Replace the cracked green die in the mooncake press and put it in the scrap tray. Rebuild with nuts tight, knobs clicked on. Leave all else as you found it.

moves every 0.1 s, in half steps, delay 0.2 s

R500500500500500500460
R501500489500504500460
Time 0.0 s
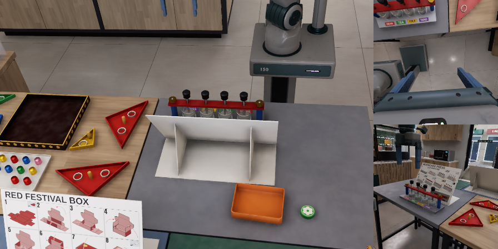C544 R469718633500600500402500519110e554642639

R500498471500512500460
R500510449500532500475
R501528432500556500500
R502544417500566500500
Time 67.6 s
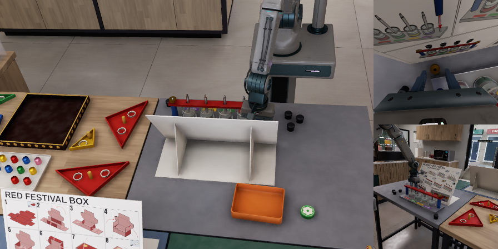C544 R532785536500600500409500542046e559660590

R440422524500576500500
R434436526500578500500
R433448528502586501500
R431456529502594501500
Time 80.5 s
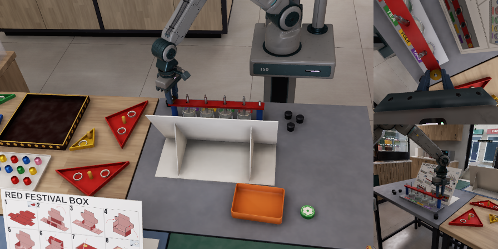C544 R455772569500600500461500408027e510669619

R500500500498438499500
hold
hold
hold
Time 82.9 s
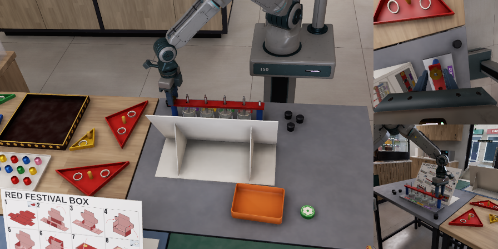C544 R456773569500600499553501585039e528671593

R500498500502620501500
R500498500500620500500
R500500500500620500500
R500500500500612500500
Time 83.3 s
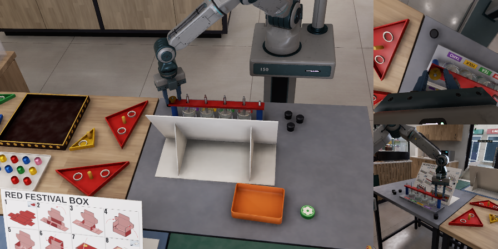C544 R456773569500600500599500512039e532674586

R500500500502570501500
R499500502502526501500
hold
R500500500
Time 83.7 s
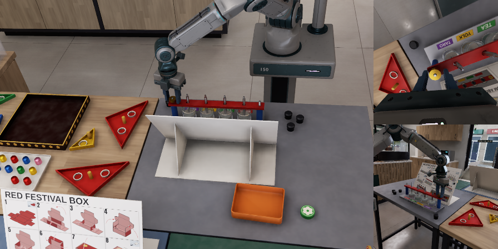C544 R456773569500600500586500449039e534677582

R501500498500492500461
R500500500500462500500
R503500499498428499500
R502500501498410499500
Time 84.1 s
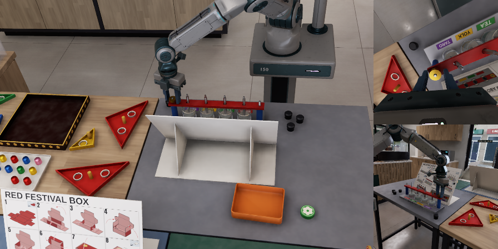C544 R456773569500600500589500453028e534676583

R502500501500406500500
R502500501502406501500
R502500501500408500500
R502502501500408500500
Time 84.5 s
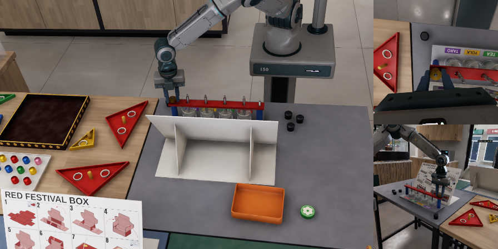C544 R456773569500600500599500517028e531673588

R500502500500408500500
R500502500500408500500
R500502500500408500500
R500502500500406500500
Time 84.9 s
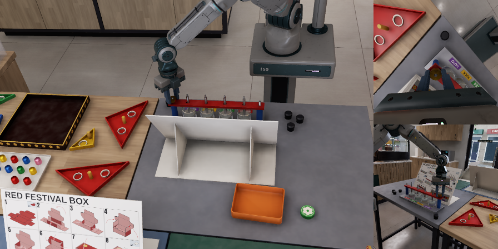C544 R456772569499600500565501576028e528670594

R500502500500406500500
R501502498500408500500
R501502498500408500500
R501500498500408500500
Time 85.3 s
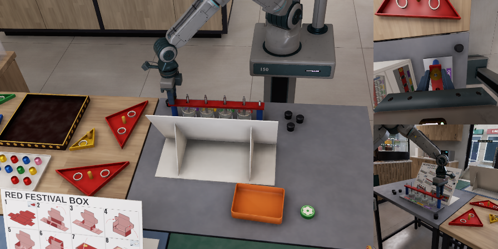C544 R456772569499600499502501600028e524668599

R501500498500408500500
R500500500500408500500
R500500500498408499500
R501500498498408499500
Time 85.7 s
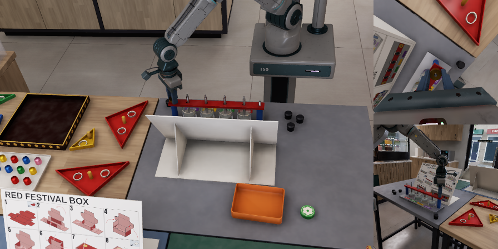C544 R456772569499600499438500578028e521667605

R503502499500408500500
R503502499500406500500
R502502501498406499500
R502502501498408499500
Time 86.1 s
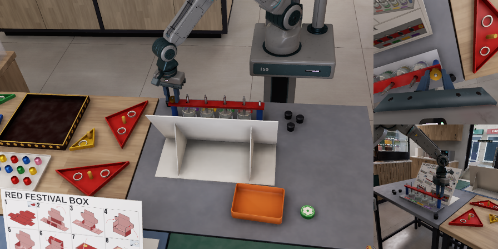C544 R455772569500600499402500521028e517667610

R502502501500408500500
R502500501500408500500
R502500501500408500500
R499500502500408500500
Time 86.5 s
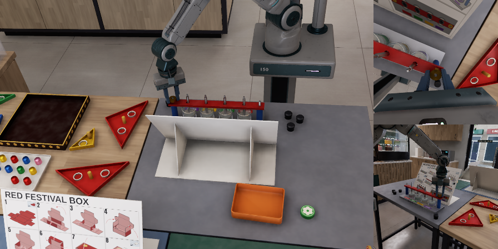C544 R455772569500600499411500454028e514668615

R500500500498408499500
R500500500498408499500
R500502500498408499500
R500502500498410499500
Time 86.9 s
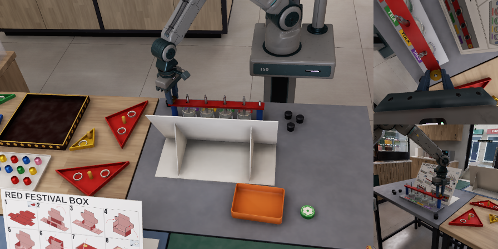C544 R456772569501600500461500408027e510669620

R500502500498438499500
hold
R500502500498496499500
hold
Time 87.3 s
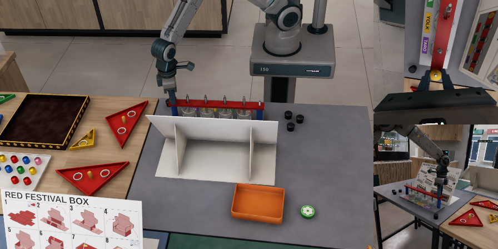C544 R456772569501600500513500401027e508670623

R500502500498504499512
R500502500500542500500
R500500500499588502500
R501498498499614502500
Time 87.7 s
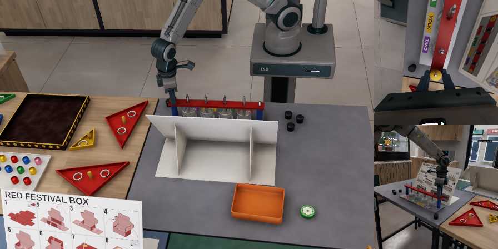C544 R456772569501600500509500400039e508670622

R503498499500620500500
R501500498502620501500
R500500500502620501500
R502500501502620501500
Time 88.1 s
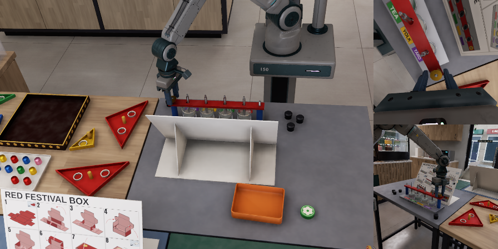C544 R456772569500600499433499426039e513668616

R500500500501620498500
R500500500501620498500
R500500500500622500500
R500500500502620501500
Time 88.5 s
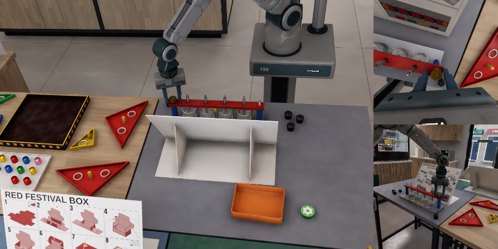C544 R456772569500600499400500506039e518667609

R500498500500620500500
R500500500500620500500
R500500500500620500500
R500500500501620498500
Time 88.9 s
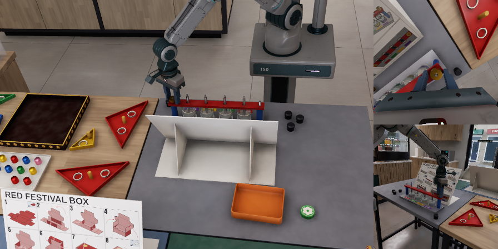C544 R456772569500600499443501582039e522668603

R500498500501620498500
R500500500500620500500
R500500500500620500500
R500500500500620500500
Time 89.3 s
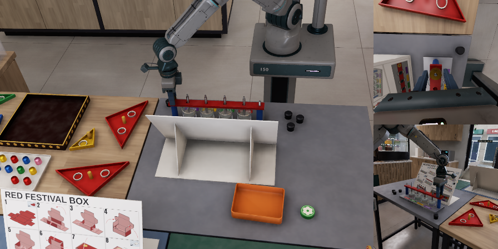C544 R456772569500600499528501596039e527669596

R500500500500620500500
R500500500500620500500
R500498500500620500500
R500500500500620500500
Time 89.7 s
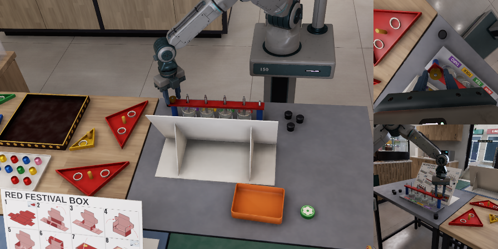C544 R456772569500600499593500538039e531672589

R500500500500618500500
R500500500500580500500
R500500500500532500500
hold
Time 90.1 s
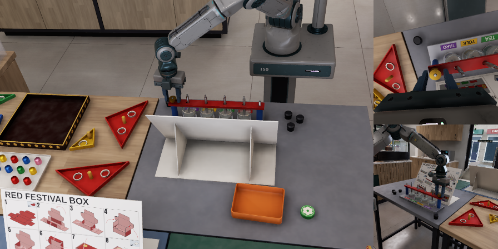C544 R456772569500600499589500455039e534676583

hold
R500500500500498500461
R500500500500470500500
R500500500502432501500
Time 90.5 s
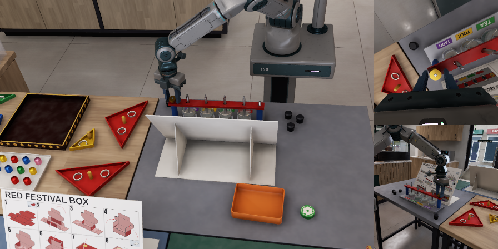C544 R456772569500600499586499449039e534676583

R502500501500412500500
R502500501500408500500
R502500501500406500500
R502500501500406500500
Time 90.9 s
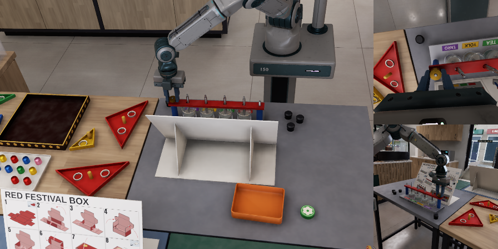C544 R456772569500600499600500496027e532673587

R500500500500408500500
R500500500500408500500
R500502500500408500500
R500502500500408500500
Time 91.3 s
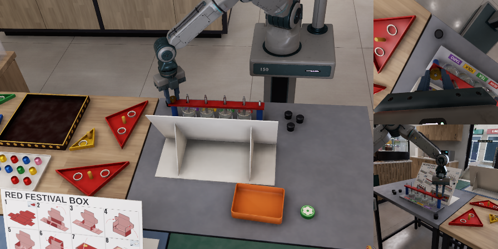C544 R456772569500600499580501561027e529671593

R500502500500406500500
R500500500500406500500
R500500500500408500500
R500500500500408500500
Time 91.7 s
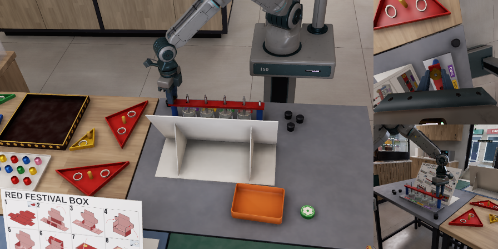C544 R456772569500600499522501597027e525669598

R500502500500408500500
R500500500500408500500
R500500500500408500500
R500502500500408500500
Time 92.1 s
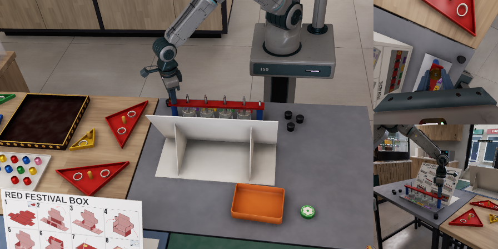C544 R456772569500600499455501589027e522668603

R500502500500408500500
R500502500499408502500
R501500498499408502500
R501500498500406500500
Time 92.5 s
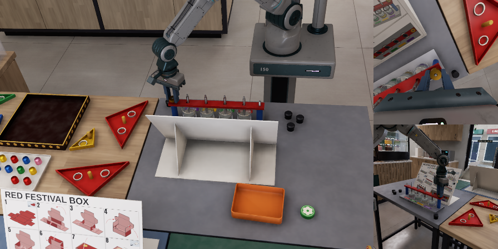C544 R456772569500600500409500541027e518667608

R501500498500406500500
R500500500500408500500
R500500500500408500500
R500500500498408499500
